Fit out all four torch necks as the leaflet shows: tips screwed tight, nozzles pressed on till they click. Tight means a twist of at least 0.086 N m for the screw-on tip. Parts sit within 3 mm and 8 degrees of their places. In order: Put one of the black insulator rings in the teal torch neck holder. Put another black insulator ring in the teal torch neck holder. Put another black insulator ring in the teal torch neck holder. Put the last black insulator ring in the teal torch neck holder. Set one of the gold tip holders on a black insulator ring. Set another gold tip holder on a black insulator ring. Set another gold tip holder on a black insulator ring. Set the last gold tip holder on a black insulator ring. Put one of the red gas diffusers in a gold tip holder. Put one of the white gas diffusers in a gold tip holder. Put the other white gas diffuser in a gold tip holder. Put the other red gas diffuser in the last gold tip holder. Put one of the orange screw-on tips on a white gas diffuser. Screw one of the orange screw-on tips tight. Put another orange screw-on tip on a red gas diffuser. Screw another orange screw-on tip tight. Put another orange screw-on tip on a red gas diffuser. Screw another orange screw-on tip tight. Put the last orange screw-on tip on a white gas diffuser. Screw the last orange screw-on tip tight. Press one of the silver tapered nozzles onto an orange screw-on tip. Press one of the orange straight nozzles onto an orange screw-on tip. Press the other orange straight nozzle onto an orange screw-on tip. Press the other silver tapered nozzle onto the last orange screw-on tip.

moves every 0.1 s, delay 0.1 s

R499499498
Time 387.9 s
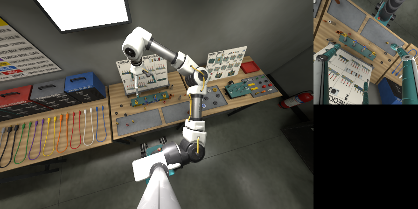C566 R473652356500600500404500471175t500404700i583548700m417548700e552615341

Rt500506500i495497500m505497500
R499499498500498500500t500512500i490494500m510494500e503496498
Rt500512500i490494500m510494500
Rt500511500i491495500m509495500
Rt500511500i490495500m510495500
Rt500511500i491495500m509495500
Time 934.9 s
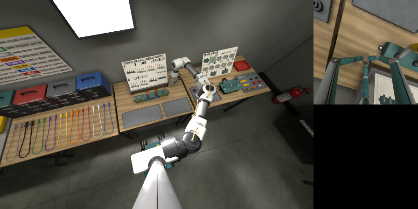C566 R542739419500600501401500488020t500483699i513508699m485509699e588660343

R475452470t500510497i488493496
R466449469
R460449470
R457451470
R454454471
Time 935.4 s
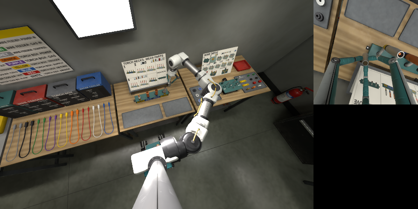C566 R529721409500600501401500488020t500483699i513508699m485509699e590652343

R451457471
R448459471
R446463471
R445466470
R443470470
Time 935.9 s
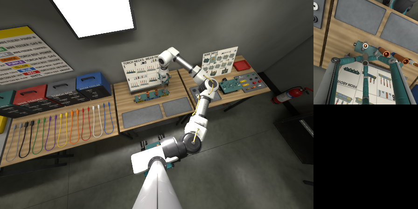C566 R506704396500600501401500488020t500483699i513508699m485509699e580646347

R441473470i489492495m512491495e463485512
R439479470
R438483470
R437489470
R437494470
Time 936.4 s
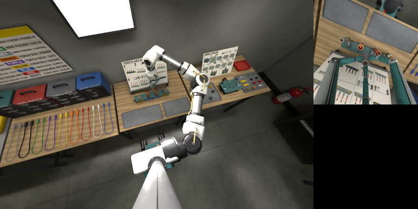C566 R483696385501600500401501488019t500483699i513507699m485508699e563640352

R438502471
R441507473
R448512477
R458513481
R470512486
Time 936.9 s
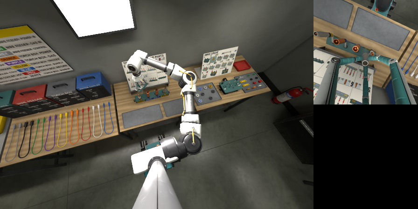C566 R461699376501600500401501488019t500483699i513507699m485508699e545641355

R481510490
R490506494i490493496
hold
hold
hold
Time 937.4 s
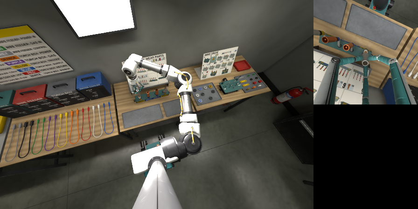C566 R456702374500600500401500488019t500483699i513507699m485508699e542642355

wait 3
R499505498
R498512498500500499500
R498521498
R498524499
R499524499
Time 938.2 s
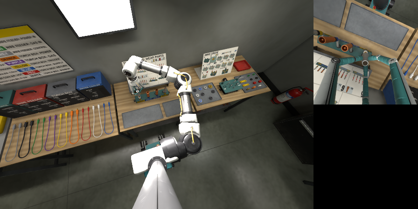C566 R455708374501600500401501488019t500483699i513507699m485508699e541645356

R500521498
R500517498
R499513498
R499510499
R499507499
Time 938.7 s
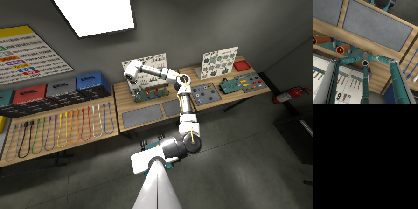C566 R455716373501600500401501488019t500483699i513507699m485508699e542649356

hold
hold
hold
R500505499t499513496i487491495m515488493
R500509499t499521492i476485489m526482487
R500512499t499526490i471482486m531479484
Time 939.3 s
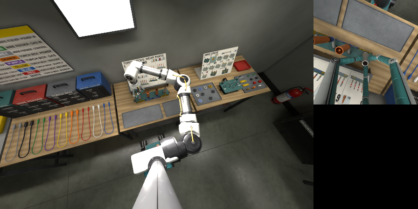C566 R455718374501600500401501488018t500484698i512506698m485508698e542650356

R499512499i470483486
R499514498m532479484
R499516499
R500515499
R500512500
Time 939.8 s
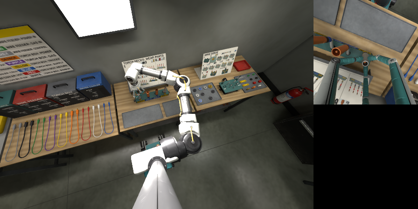C566 R455722374501600500401501488018t500484698i512506698m485508698e541652357

R500509499
hold
Ri469483484m532482484
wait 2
R499505500
R499501500
R499498500
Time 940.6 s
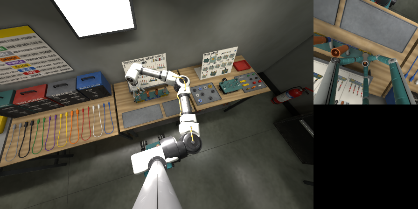C566 R455722374501600500401501488018t500484698i512506698m486509698e541652357

R499496500
R499495499
R499496499
hold
hold
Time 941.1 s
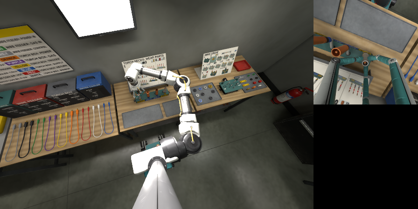C566 R455721373501600500401501488018t500484698i512506698m486509698e542652356

R499498499t500513496i484491494m516490494
R499499499t500499500i500500501m500500501
Ri501500500m499500500
Rt500499499i501500499m499501499
Rt500499500i501501499m499501499
Rt500498500m498501500
Rt500493501i507505501m495503501
hold
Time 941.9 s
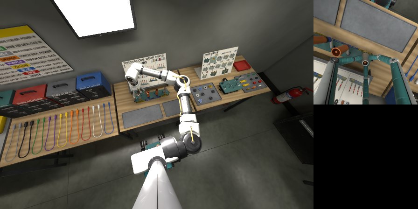C566 R455721373501600500401501488028t500479698i517509699m482511699e542652356

Rm496502501
R500498499t500498500i503502500m497501500
R500492499t500493500i507505500m493504500
R500484499t500489500i509506500m491505500
R500471497
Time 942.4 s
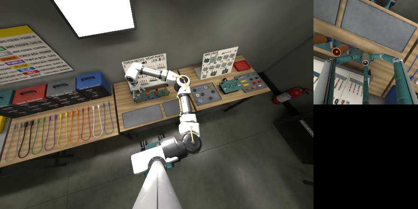C566 R455720374501600500401501488052t500467699i528516699m472516699e542651356

R500460495i504502500m496502500
R502449488
R504443480
R508448466
R512460454e514475497
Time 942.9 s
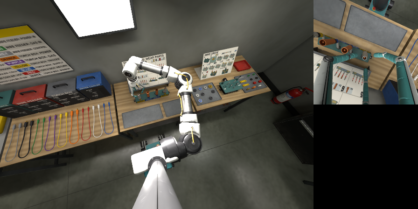C566 R457700368501600500401501488060t500463699i531518699m469518699e543641355

R514481444e520476496
R516499441e522484497
R513513447499499500500e517480495
R510517457e515457489
R507517470e509443484
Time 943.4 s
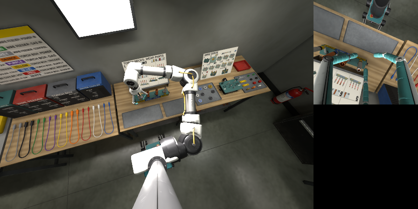C566 R462699347500600501401501487060t500463699i531518699m469518699e550631353

R505514479e506450485
R503510488e504471490
hold
R500502498
R500500498
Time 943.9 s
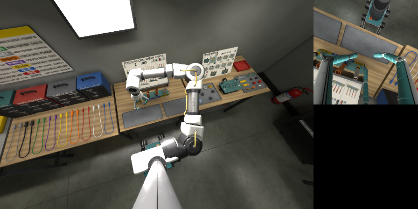C566 R464704342501600500401501488060t500463699i531518699m469518699e551617349

hold
hold
hold
hold
hold
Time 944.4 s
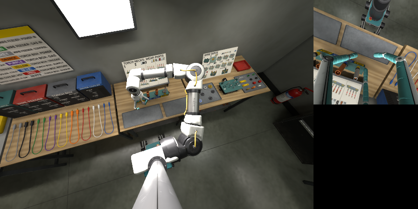C566 R464704342500600500401500488060t500463699i531518699m469518699e551618349

hold
hold
hold
hold
hold
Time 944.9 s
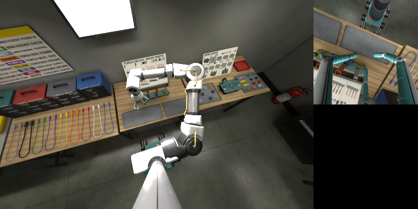C566 R464704342500600500401500488060t500463699i531518699m469518699e551618349

done
